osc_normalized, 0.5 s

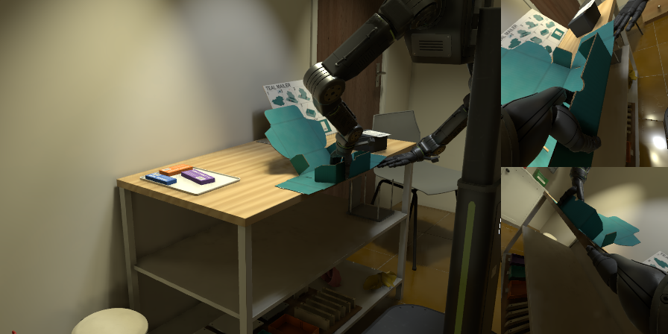R 294 -251 744, 29 28 -91, 66 64 40, 23, tips 47 87 62, 22 118 84, 4 129 86, -14 122 82, -34 104 71. L 344 52 816, -4 5 -100, -71 71 7, 56, tips 13 -9 104, 18 -76 105, 3 -80 104, -10 -68 102, -23 -69 92. Base. Camera -521 1587 1339, 62 -73 -27, -76 -64 -1

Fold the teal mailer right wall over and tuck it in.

[0.088, -0.024, 0.407, -0.085, 0.064, 0.299, 0.41, 0.000, 0.000, 0.000, 0.000, 0.000, 0.000, -0.005, 0.006, -0.001, -0.001, -0.004, -0.001, 0.000, 0.000, 0.000, 0.000, 0.000, 0.000, 0.000, 0.000, 0.000, -0.01, 0.000, 0.000, 0.000, 0.000, 0.000, 0.000, 0.000, 0.000, 0.000, 0.000, 0.000, 0.000, 0.000, 0.000, 0.000, 0.000, 0.000, 0.000]
